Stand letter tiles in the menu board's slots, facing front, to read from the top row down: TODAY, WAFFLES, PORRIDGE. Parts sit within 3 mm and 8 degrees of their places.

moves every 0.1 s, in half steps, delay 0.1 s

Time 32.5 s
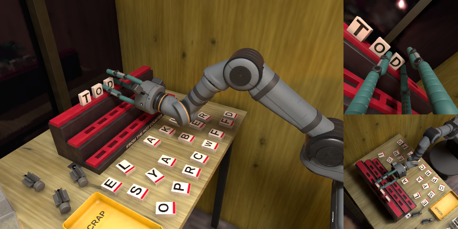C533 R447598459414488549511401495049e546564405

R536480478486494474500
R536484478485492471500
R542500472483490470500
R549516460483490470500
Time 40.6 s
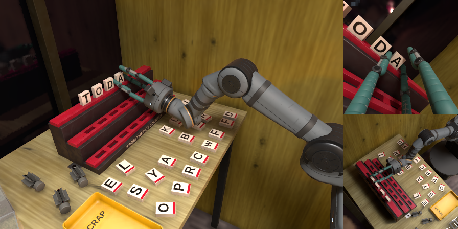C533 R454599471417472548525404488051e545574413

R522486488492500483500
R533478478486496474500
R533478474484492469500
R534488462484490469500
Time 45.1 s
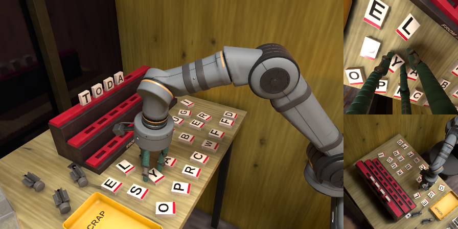C533 R484637390488598513433483572044e549550372

R500482500505498510500
R501464506510496518500
R497440524513494525500
R490424546515492529500
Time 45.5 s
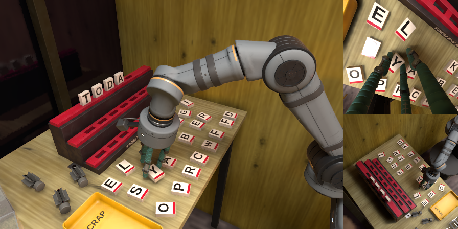C533 R484632391478596517434472569043e554546370

R485422564515492529500
R482428576516492527500
R479436584517494525500
R478442586517494525500
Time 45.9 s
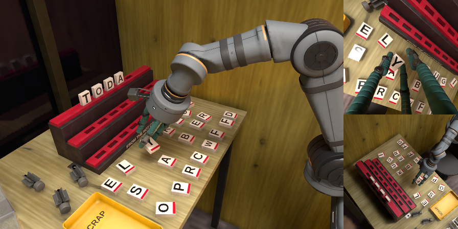C533 R480615406457586526438450561043e567539372

R476446589519494526500
R477448592520494525500
R477450592520494525500
R476452594520496525500
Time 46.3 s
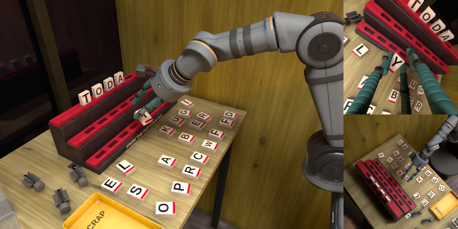C533 R475603426440572535446431549043e573537378

R475456595520496525500
R474460597520496525500
R474464600520496525500
R472466599520496525500
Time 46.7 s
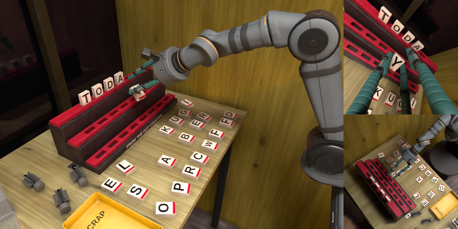C533 R470594447428554543459416537043e573537387

R472472599522496526500
R471478598522498526500
R469486597522498526500
R469496594522496526500
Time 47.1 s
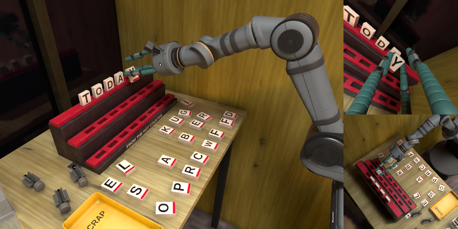C533 R464588469419533548475406521043e570542400

R472512577522496528500e456556557
R478524553522498528500
R483524523520498525500
R494520510514498519500
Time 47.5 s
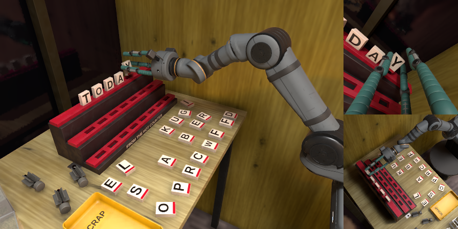C533 R459590483414511549491401507043e562553413

R500510504508500510500
hold
R498500496
hold
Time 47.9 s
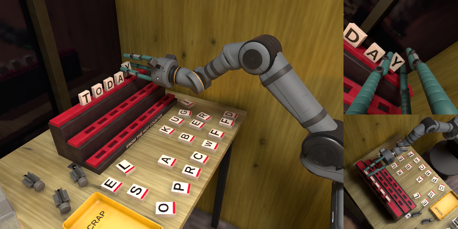C533 R458592485413500550500400499043e558558416

hold
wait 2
R501506498499500502500
R501512498
R500516500497500501500
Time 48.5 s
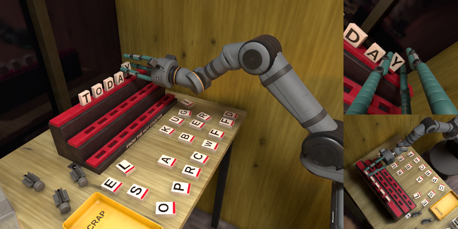C533 R458593485413500550500400500043e558558416

R502516501
R507514497
R508514495
R505510496
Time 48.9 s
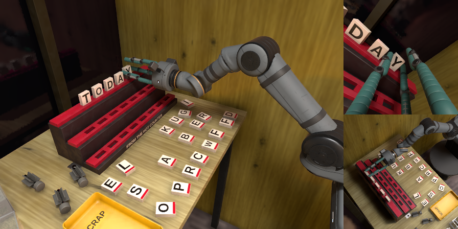C533 R459596484413500550501400501043e557560417

R503504499
R503504499
hold
hold
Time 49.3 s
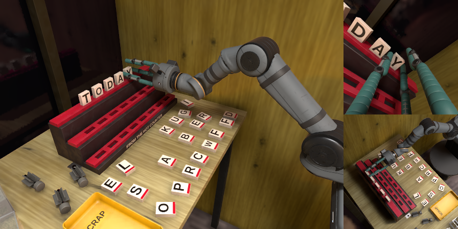C533 R459597484413499550501400500043e557560417

R502504501498500499507
hold
hold
R500498500
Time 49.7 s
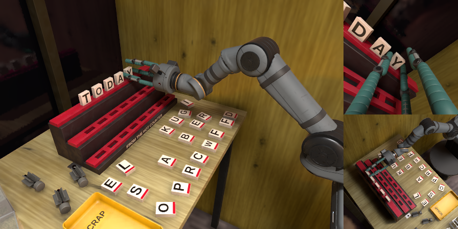C533 R460598484413500550501400501049e557560417

R502496497499500497500
R514492490493498488500
R530484483488500478500
R545480474487504473500
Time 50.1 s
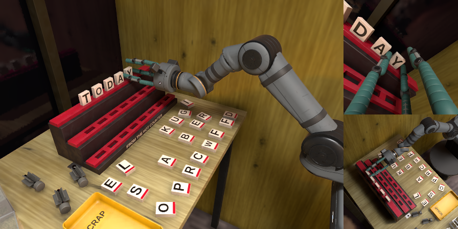C533 R460598483413502549499400502050e559557416

R551484461486508470500
R562500447486510470500
R573514438488508471500
R576522433488506471500
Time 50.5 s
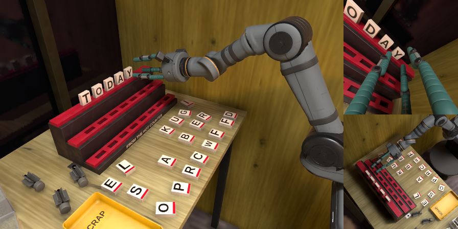C533 R472594475419527552477404514050e570543404

R574530433488506471500
R572536432488504471500
R572538432486502470500
R573540435485500471500
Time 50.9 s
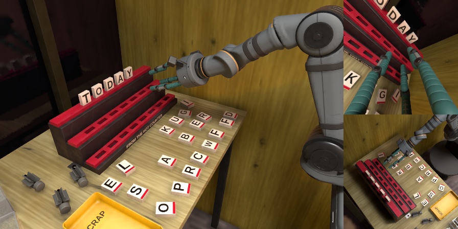C533 R489600460429548552458412523050e581535390

R571542434485498471500
R570544435484498473500
R568548434484496473500
R568550434484496473500
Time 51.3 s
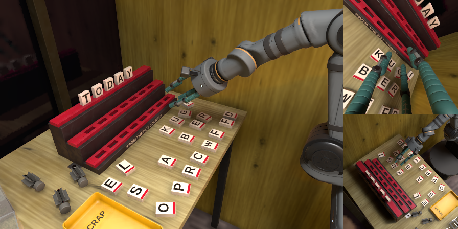C533 R505609445440566545441426532050e591532382

R567552436481496474500e535498501
R566556438478494474500
R562558444478494474500
R547556452477494473500
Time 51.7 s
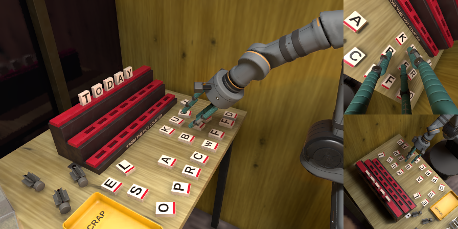C533 R520620431453582533427443538050e599532380

R535552463477494473500
R519538481479494477500
R504522493485496483500
R499510497491498492500
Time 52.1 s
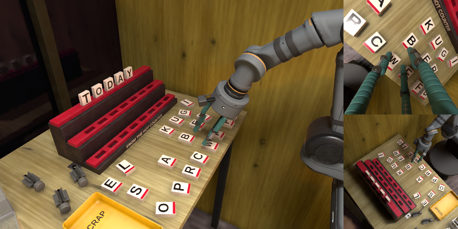C533 R528631423468593518417464542050e596532386

R500504500497498498500
hold
hold
R497512501500500500504
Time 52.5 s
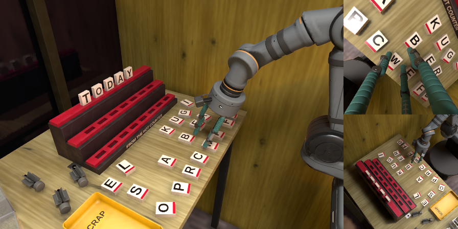C533 R528632423472595514415469542050e594532389

R499524502500502500500
R500524500
R501516498
R500506500
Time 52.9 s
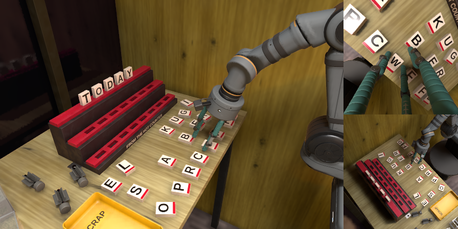C533 R528636423472595514415469543054e592533390

hold
hold
R500500500500500500487
hold
hold
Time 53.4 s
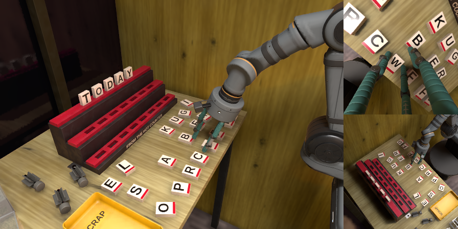C533 R528637423472595514415469543054e591533390

hold
hold
hold
R500498500502500501500
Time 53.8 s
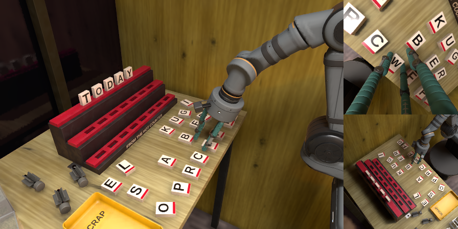C533 R528637423472595514415469543043e591533390

R497484501504498509500
R489468498506498520500
R467452496508498529500
R438444493507498533500
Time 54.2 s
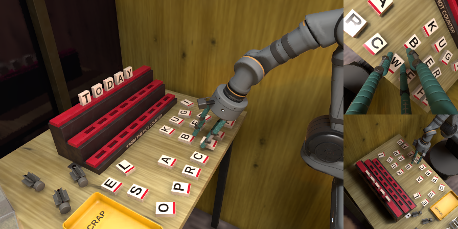C533 R527633423465592516418461542043e596532388

R417446492509498534500
R408450491510496533500
R403454488510496533500
R400458489512498534500
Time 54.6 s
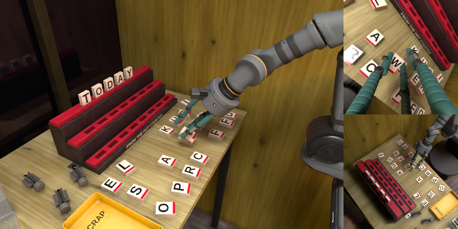C533 R508620421440577522431437536043e598532385

R399462490515498533500
R398464489515498533500
R398466489515500533500
R398468489517502532500
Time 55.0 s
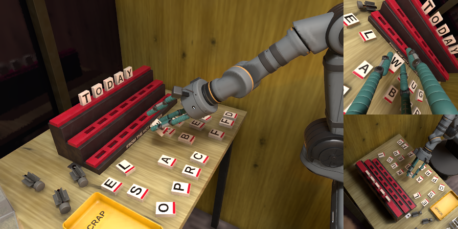C533 R486612419424558528448419527043e588533385

R397470486518502531500
R397474486518504531500
R397478491517506532500
R397482491518506531500
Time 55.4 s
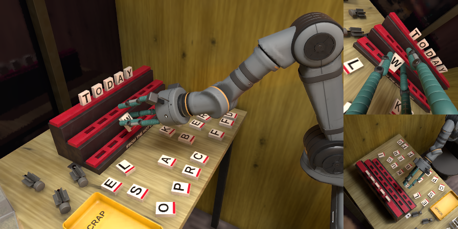C533 R466606417415538535466408518043e571538381

R401486491518506531500
R408492491517508532500
R426504493517508532500
R446514496518508531500
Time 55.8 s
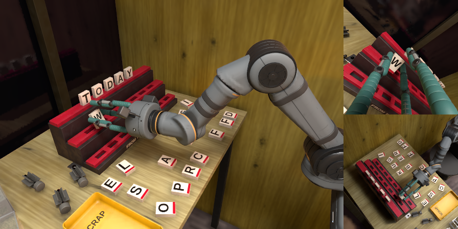C533 R442603415411509544492400505043e550550377

R469514499514508526500
R487514499511506519500
hold
R500504500502500504500
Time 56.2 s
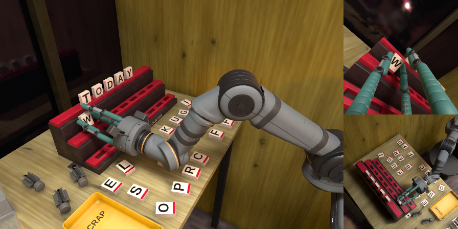C533 R436606415413490548509401495043e537566375

hold
hold
hold
hold
R500506500497500501500
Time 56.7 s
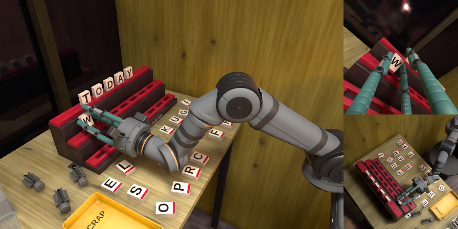C533 R436606415413489548510401494043e536567375

R499512502
R500516500
R503516499
R508520498498502499500
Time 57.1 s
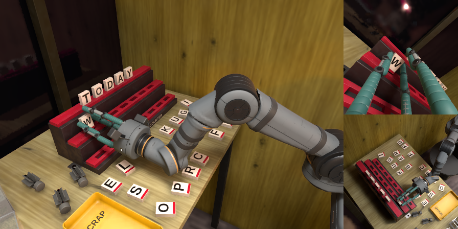C533 R437608415413488548511401495043e535568375

R510516495
hold
R504504498
hold
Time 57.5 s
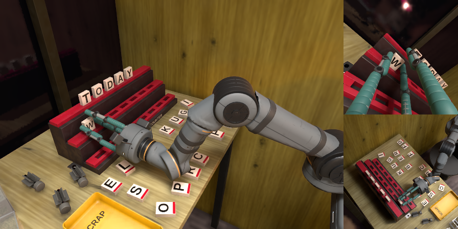C533 R438610414414489549510401495043e534570374

R500504500
R500504500498500499507
hold
hold
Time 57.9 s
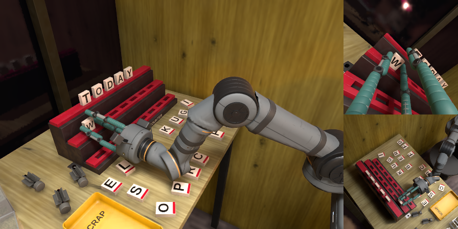C533 R438611414414489549510401496045e534570374

hold
R503496499499500497500
R514492493493500488500
R527484484488498478500
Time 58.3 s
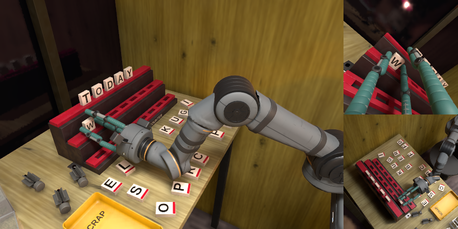C533 R439611414413492549508400497050e534569374

R531480482487492473500
R529484488485488471500
R534490491482486472500
R546492487481484471500
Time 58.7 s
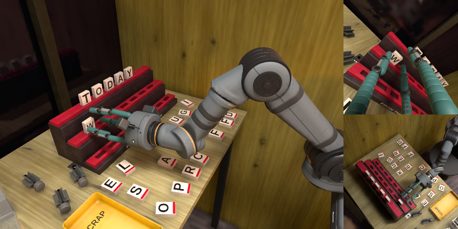C533 R445607411411514543488401508050e546553374

R555498488481484471500
R556508491482486472500
R556516493481488471500
R556518493481490471500
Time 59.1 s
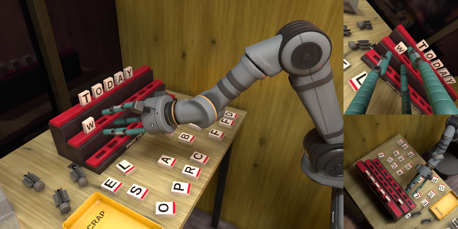C533 R457607408413538530466408519050e563541378

R558520494481492471500
R558524494482494469500
R556528493481496467500
R554530494483498468500
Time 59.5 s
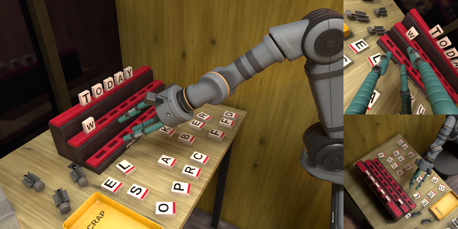C533 R469611407421558520448419528050e575536382

R554532494485498467500e507498504
R553536496487500465500e496500502
R550538496489504465500e487504499
R546542494492504464500e476508497
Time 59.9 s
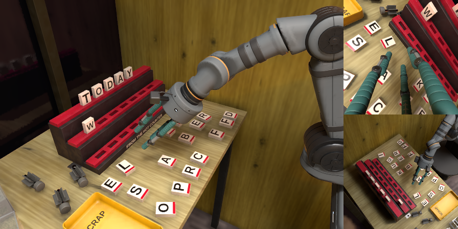C533 R483619405440580510428441536050e578535383

R538542496495504463500
R529540495495504463500
R521538497497504465500
R511532498498502466500
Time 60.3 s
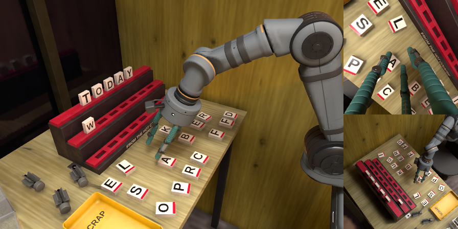C533 R490627404461592508417461540050e571538382

R503522499499502471500
R501514498500500478500
R501506498500500488500
hold
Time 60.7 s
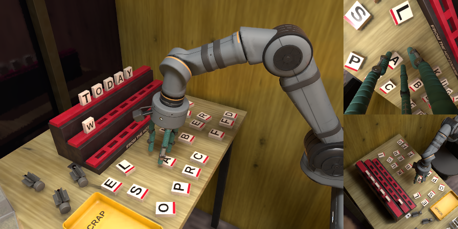C533 R491632404483598507411482541050e559544384

hold
hold
R500514500500500500504
R500526500
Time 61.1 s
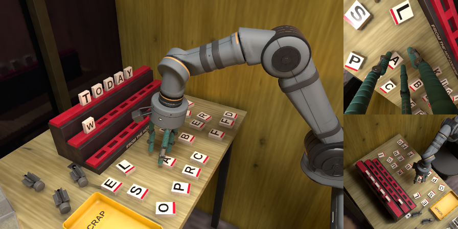C533 R491633404484598507411482541050e558545383

R498526499
R500516500
hold
R500502500
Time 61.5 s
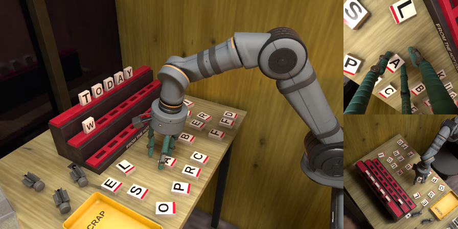C533 R491637404484598507411482542054e557545384

hold
hold
R500500500500500500487
hold
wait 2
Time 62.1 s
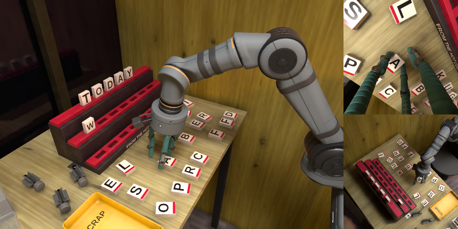C533 R491638404484598507411482542048e557545384

hold
hold
R500498500499500502500
R502488501501500510500
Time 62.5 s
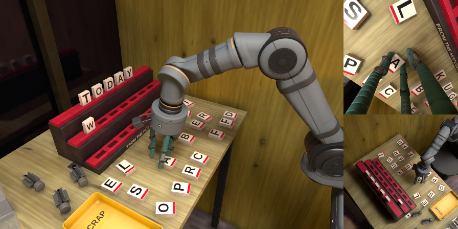C533 R491638404484598507411482542043e557546384

R501476503503500521500
R490458505505500529500
R478446512506500535500
R465446521505500537500
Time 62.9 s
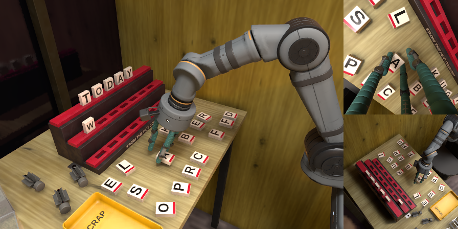C533 R490631404467594510415466541043e565540382

R456448524506500535500
R448450526509498534500
R446454525511498535500
R447458528512498536500
